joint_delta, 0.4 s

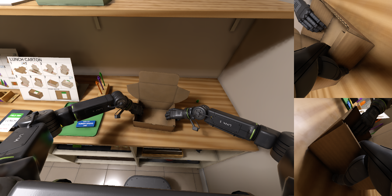R joints 48 52 -80 98 -90 30 121, 473 -133 20, 26 9 -96, 10 99 12, 34, tips 13 17 105, 17 65 105, 3 64 105, -11 63 102, -24 62 91. L joints 53 39 -78 95 -111 50 132, 494 97 26, 28 15 -95, 4 99 16, 3, tips 12 -38 103, 17 -53 103, 4 -54 103, -11 -54 101, -23 -55 91. Torso joints 845. Base. Head 3 50. Camera 126 6 631, 64 3 -77, 5 -100 0

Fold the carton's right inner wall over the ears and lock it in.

R530511485530419535584495t500505500i501500500m500501499r500499500l501498500 L497495496491497500499497t507463471i500516494m500507498r500504499l500500500 B500500500
